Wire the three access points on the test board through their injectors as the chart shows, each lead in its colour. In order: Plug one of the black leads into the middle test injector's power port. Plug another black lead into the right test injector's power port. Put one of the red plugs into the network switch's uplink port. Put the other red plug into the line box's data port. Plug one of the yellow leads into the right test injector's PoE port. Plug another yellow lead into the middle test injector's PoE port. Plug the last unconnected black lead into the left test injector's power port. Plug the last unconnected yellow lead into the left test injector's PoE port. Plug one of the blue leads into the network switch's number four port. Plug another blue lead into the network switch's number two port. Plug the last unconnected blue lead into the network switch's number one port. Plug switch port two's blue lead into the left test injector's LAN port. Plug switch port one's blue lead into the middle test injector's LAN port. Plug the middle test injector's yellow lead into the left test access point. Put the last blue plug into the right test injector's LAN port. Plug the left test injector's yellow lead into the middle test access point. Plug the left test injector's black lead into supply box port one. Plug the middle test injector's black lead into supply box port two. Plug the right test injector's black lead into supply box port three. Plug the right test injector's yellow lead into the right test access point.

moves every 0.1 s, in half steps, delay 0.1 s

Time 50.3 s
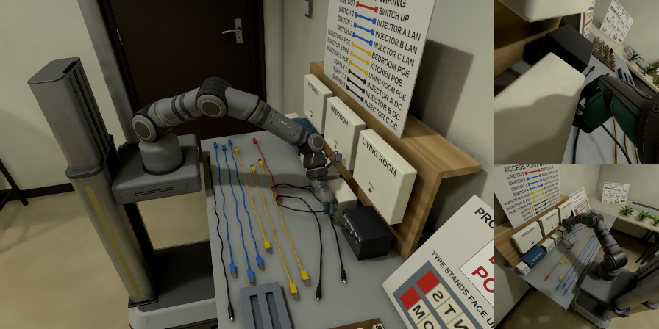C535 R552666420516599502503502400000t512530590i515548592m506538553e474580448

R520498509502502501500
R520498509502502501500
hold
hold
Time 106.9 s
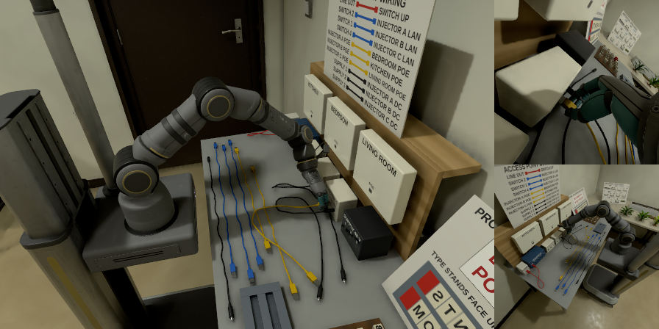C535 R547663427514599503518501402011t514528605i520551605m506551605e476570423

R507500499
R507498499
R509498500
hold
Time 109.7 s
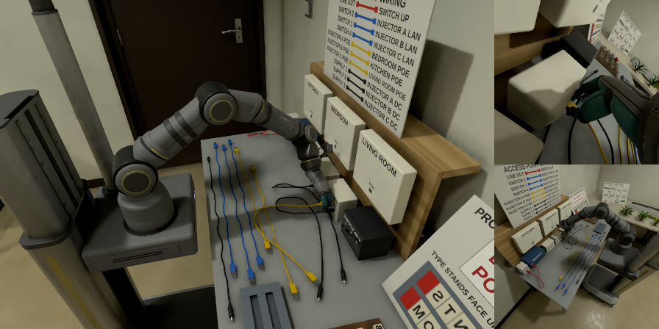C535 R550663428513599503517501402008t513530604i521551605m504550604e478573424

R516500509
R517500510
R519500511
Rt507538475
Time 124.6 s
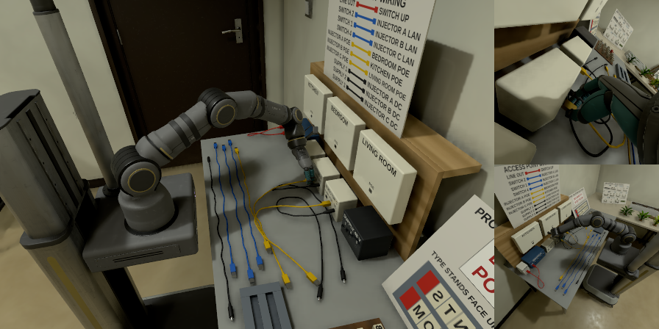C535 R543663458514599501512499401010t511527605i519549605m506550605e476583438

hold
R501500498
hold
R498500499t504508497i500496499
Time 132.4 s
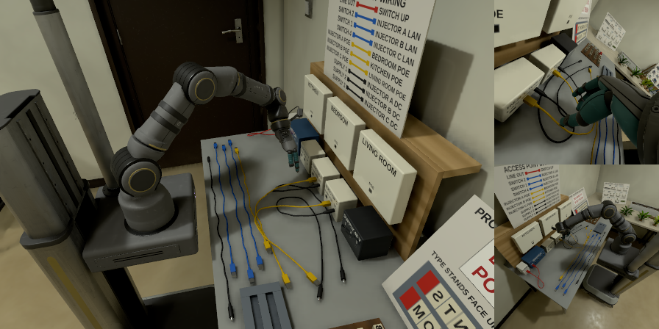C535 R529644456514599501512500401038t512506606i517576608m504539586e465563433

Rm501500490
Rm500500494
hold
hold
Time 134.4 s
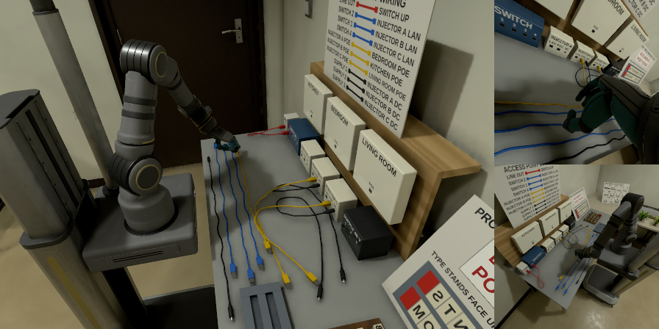C535 R472647483506599514592499461012t514521590i514555592m505536563e439547428

R395510556502442501500t502515494i503485492m500500497
R402516552502444501500t500501500i500500501m500501500
R415522544502452501500t500497502i499506503m500500501
R432522535501460503500
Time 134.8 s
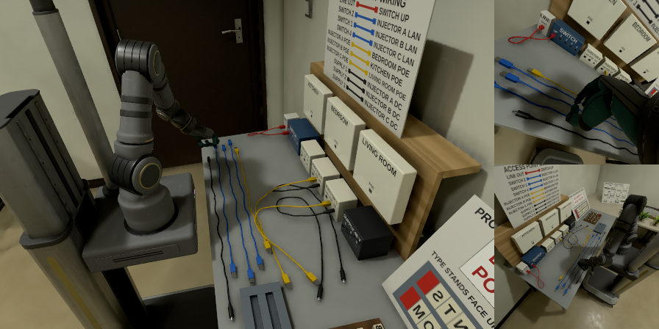C535 R453648494501599516600500497000t515531587i516545587m505536561e435547430

R455518523499472502500
R474512513500482500500
R488506505
R497502501502496501500
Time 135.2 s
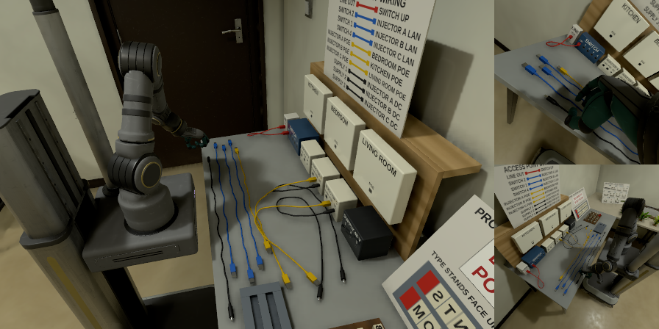C535 R443652500497599515598500517008t514525591i515554592m505536562e434549434

hold
hold
hold
B503503500
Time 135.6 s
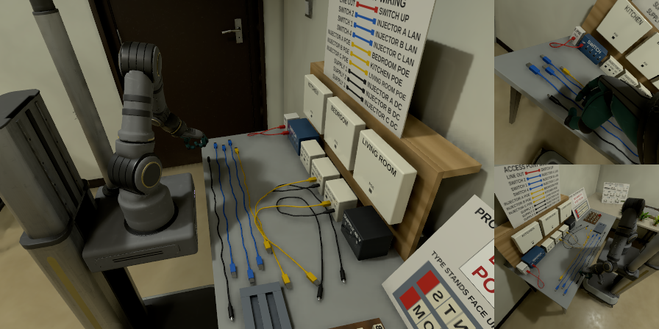C535 R442652500497599516598500519008t514525591i515554592m505536562e434549434

B512509500
B522516500
B525518500
B518514500
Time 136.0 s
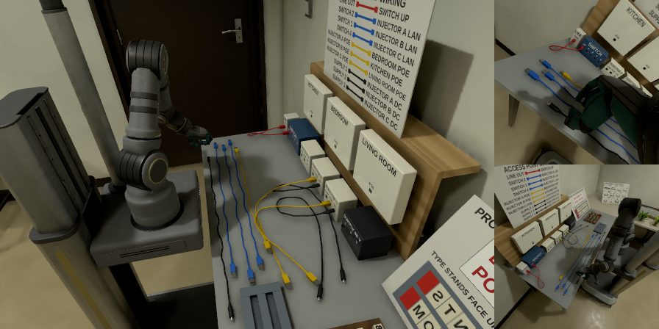C535 R447652505497599516598500519008t514525591i515554592m505536562e438549438

hold
hold
hold
hold
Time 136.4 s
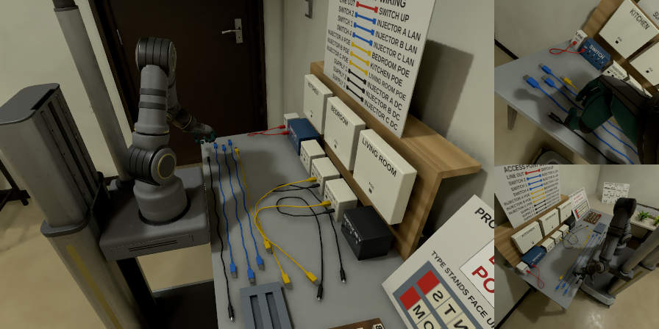C535 R450652508497599516598500519008t514525591i515554592m505536562e442549442

hold
R501506498
R501514498
R502532497
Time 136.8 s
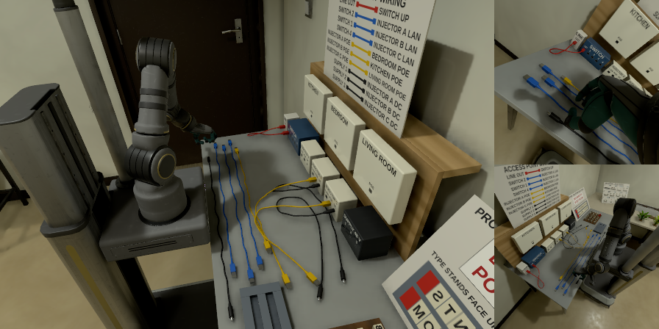C535 R450653508497599516598500519008t514525591i515554592m505536562e442549442

R502546497
R500560496
R499562497
R501558498
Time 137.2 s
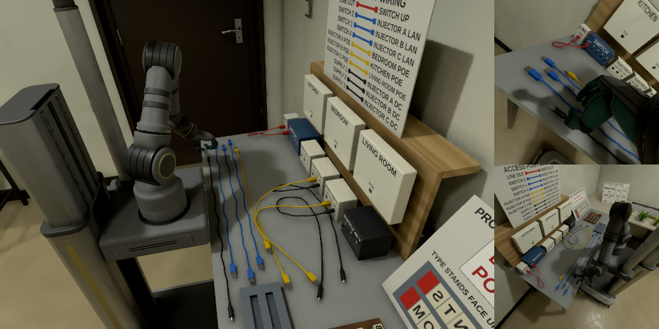C535 R450662508497599515598500519008t514525591i515554592m505536562e443552448

R501550498500502500500
R502542497
R502532497500500500500
R504522497
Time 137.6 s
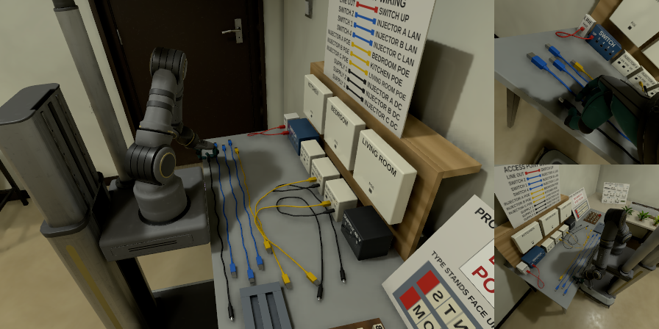C535 R450671508497599515598500518008t514525591i515554592m505536562e445558455

R503512499
R500506500
hold
hold
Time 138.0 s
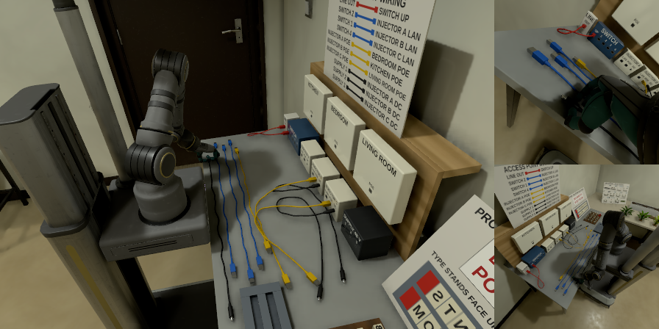C535 R450674508497599515598500519008t514525591i515554592m505536562e445560457

hold
Rt500505500i500495500
hold
Ri500495500
Ri501495500
Rt500499499i500498499
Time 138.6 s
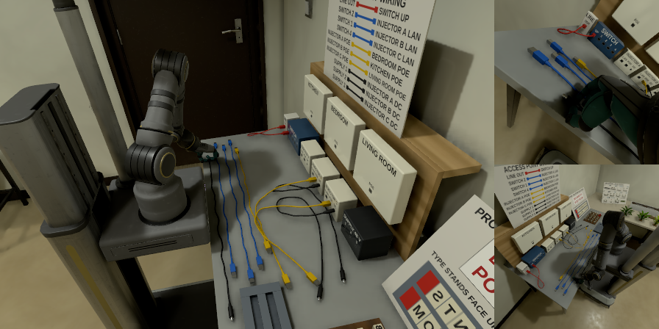C535 R450674508497599515598500519002t514529591i515551592m505536562e445560457

Rt501501498i501496497m500500498
Rt501504497i501495496m500500497
hold
Rt501506498i501495499m500500497
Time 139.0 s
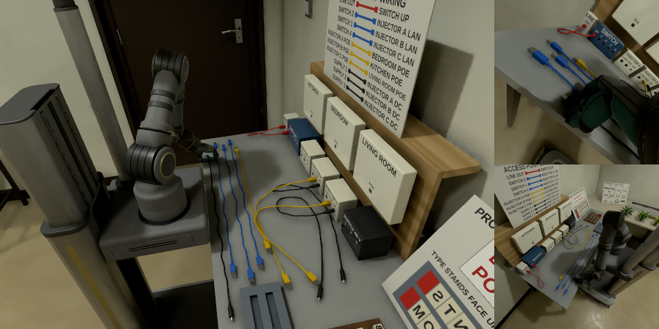C535 R450674508497599515598500519002t515528590i515548591m505536561e445560457

Ri501495499m500500497
hold
Ri501494497m500500497
hold
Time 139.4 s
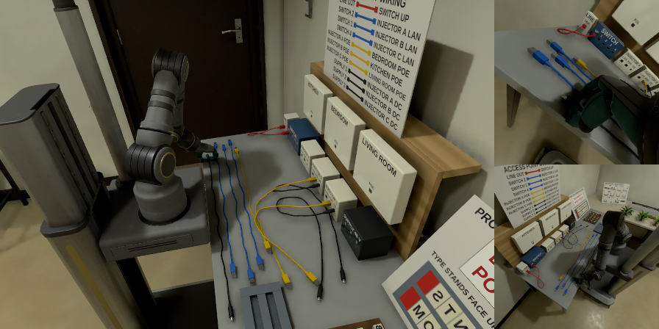C535 R450674508497599515598500519001t515529590i516548592m505536557e445560457

hold
R501494498t501506497m500500498
R503486499500502500500
R503472499500504500500
R503460499500506500500m500501499
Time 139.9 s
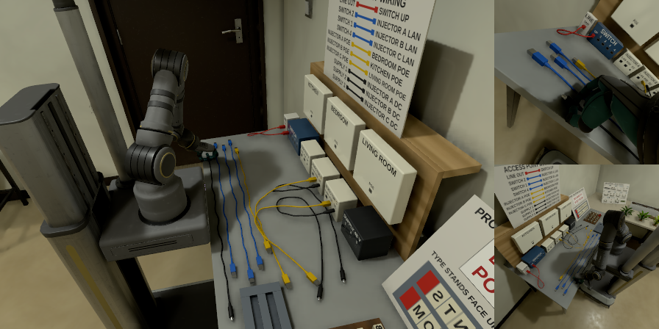C535 R450672508497599515598500518001t515529590i516548592m505536554e445560457

R503448502500506500500
R509442508500508500500
R520440518500508500500
R531442531500508500500
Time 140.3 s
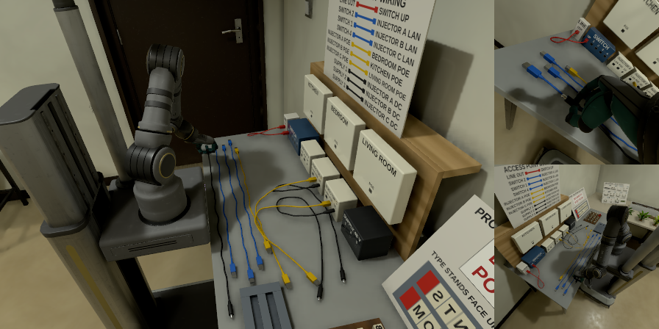C535 R451663509498599516599500514002t515529590i516548592m505537553e444555452

R543452545500506500500
R554460558500506500500
R566474570500506500500
R574482576500508500500
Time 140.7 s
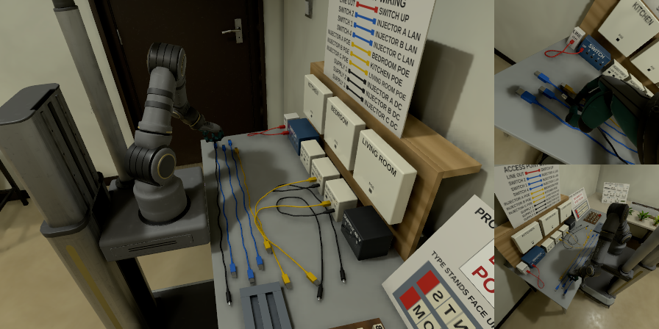C535 R459655518498599515600500510002t515529590i516548592m505537553e446554449

R581490573500510500500
R583490561503514499500
R583490528503524499500
R584490494503532499500
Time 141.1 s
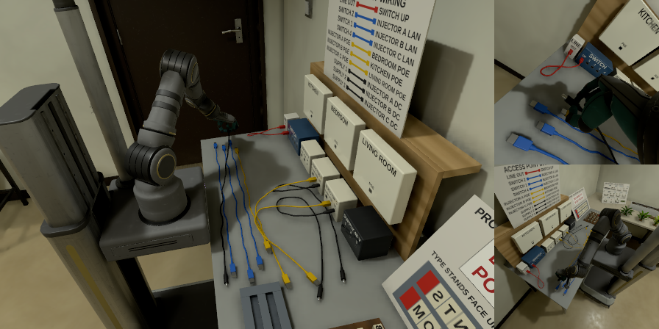C535 R473653530499599515600500502002t515529590i516548592m505537553e451560455

R584492458500542500500
R585494435500546500500
R587496423500550500500e525494480
R586498417501552498500e528496479
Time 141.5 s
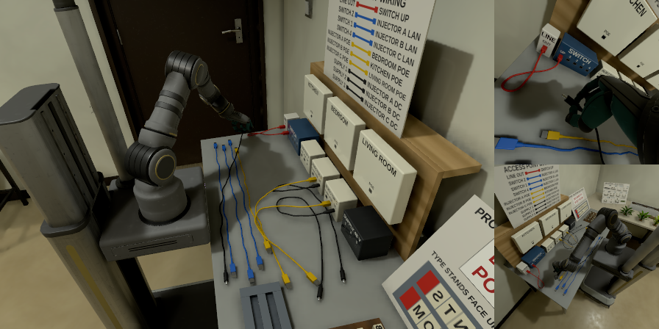C535 R488652523503599515597500476002t515529590i516548592m505537553e455562455

R584498416501554498500
R582498415500554500500
R579498416500554500500
R578500415500554500500
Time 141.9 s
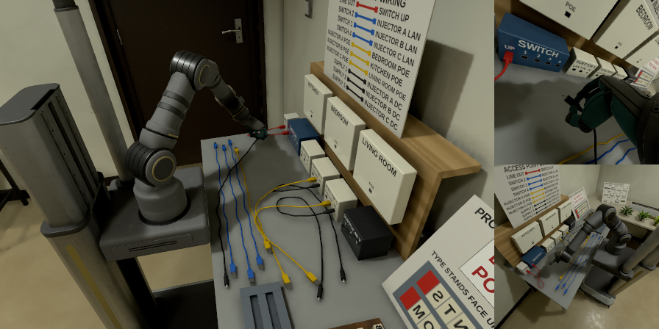C535 R503651507508599514584500446002t515529590i516548592m505537553e459561451

R572500417500554500500
R569502417500554500500
R566506420500554500500
R563516425500554500500
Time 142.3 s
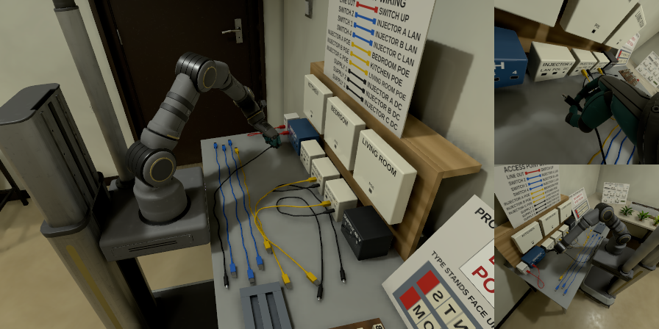C535 R516652492513599510561501421002t515529590i516548592m505537553e464561448

R557530436499550502500
R554540448499546502500
R547546465498538499500
R541546480498530499500
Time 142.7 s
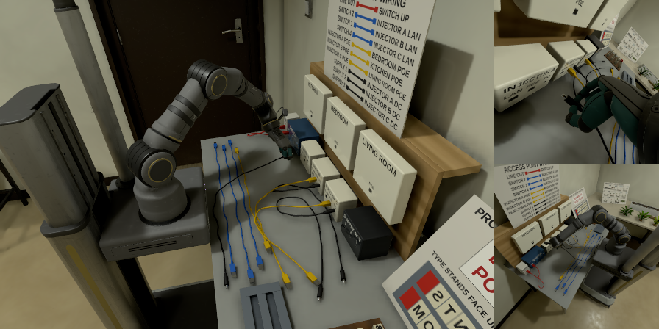C535 R527657481514599506533501406002t515529590i516548592m505537553e470567448

R533542494500522500500
R528536500500516500500
R520526502501510498500
R511516501501506498500
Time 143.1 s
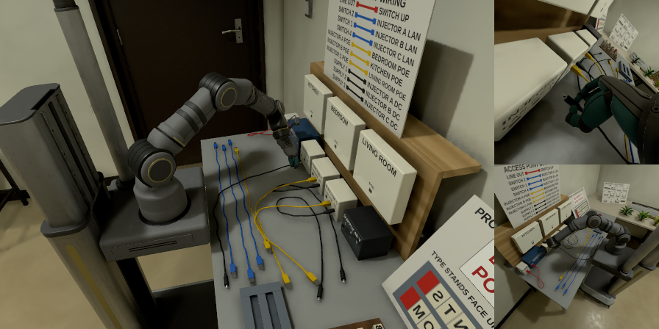C535 R533665480515599503519500402001t515529590i516548592m505537553e476577451

R506506501
hold
hold
R501498498
hold
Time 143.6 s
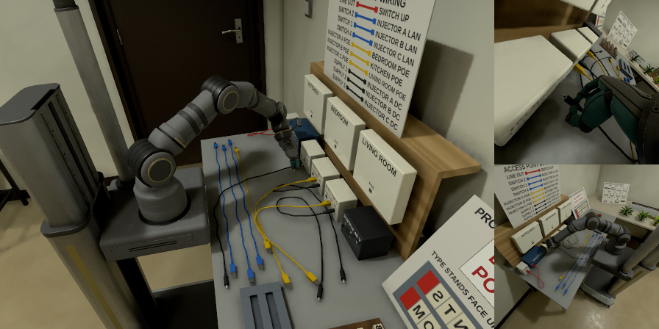C535 R534667480516599503518500402001t515529590i516548592m505537553e477580452

hold
R505498498501500503500
R509498500500500504500
R512500500
R512500500500502504500
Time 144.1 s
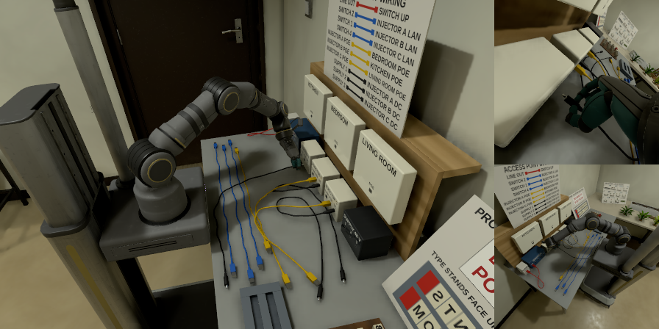C535 R535666480514599503518500402001t515529590i516548592m505537553e477580452

R510500499
R509498500
R509498500
R509498500
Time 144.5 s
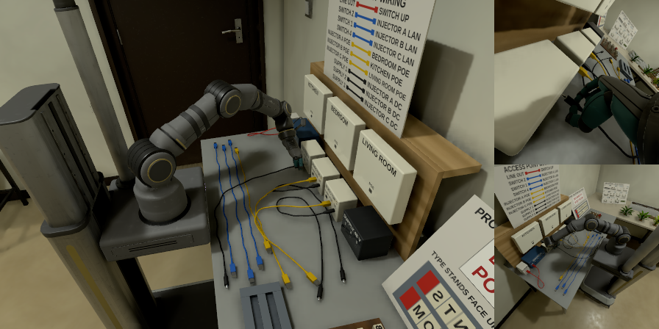C535 R537667480513599503517501401001t515529590i516548592m505537553e478583452

R509500500
R507498499
R507498499
R507498499
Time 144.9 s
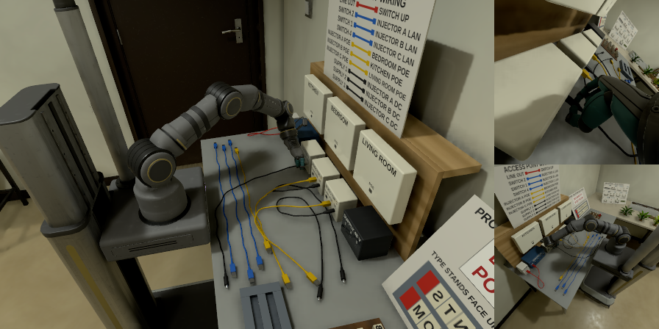C535 R538667481512599503517501401001t515529590i516548592m505537553e479584452

R509500500
R509498500
R499500497
hold
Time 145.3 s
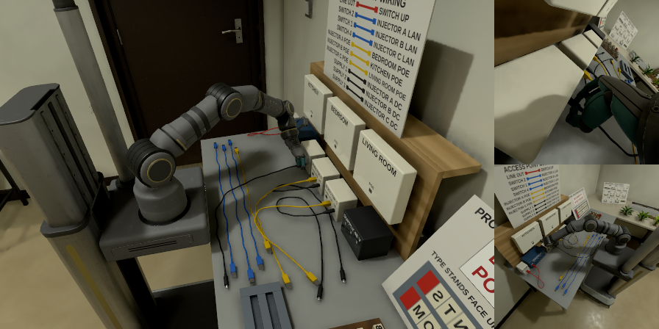C535 R539666481513599503517501401001t514529590i516548592m505537553e479585453

R498500499
hold
Rt501505498i501493496
hold
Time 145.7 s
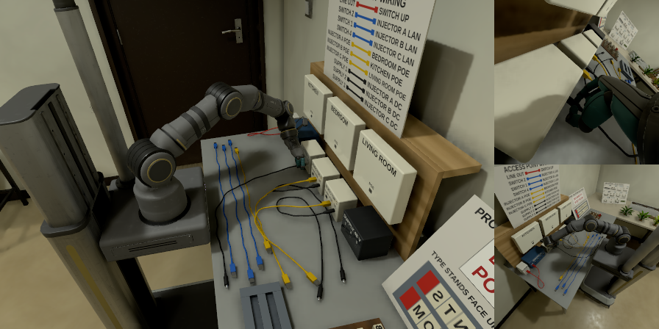C535 R538667481513599503517501401001t515529590i516548592m505537553e479584453

Rt501508497i502491495
Rt502516492i503484489m500500501
R501498498500504500500t504523485i505478482
R502500501
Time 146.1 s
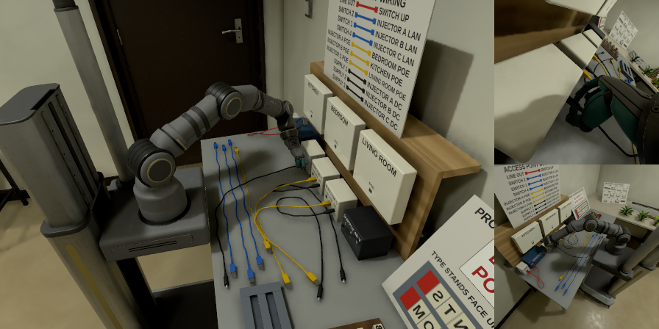C535 R538667481513599503517501401000t515530590i517547591m505537554e479584453

R502500501500506500500t504523485m500500499
hold
hold
R504500497
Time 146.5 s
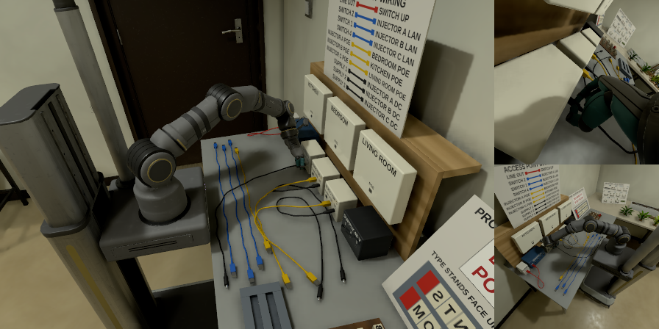C535 R538667481513599502514501401000t515530590i515547591m505537553e479586453

R505500498502502501500
R509498500502504501500
R509498500
R511498501500504500500
R511500501
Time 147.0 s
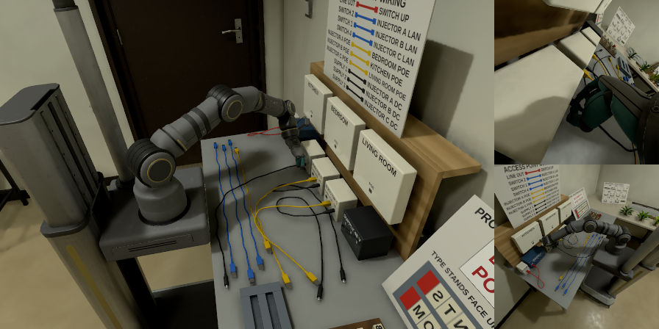C535 R539667481513599503512501401000t514530590i515547591m505537553e479587453

hold
hold
hold
R509498500502502501500
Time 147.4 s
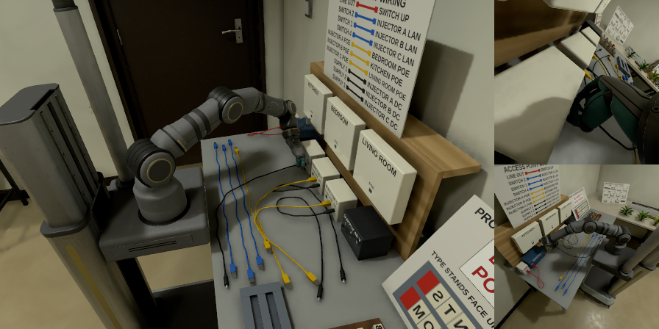C535 R539667481513599502511501401000t514530590i515548591m505537553e480588453

R513498501502504501500
R515498502503506499500
R517498503
R519498504500504500500
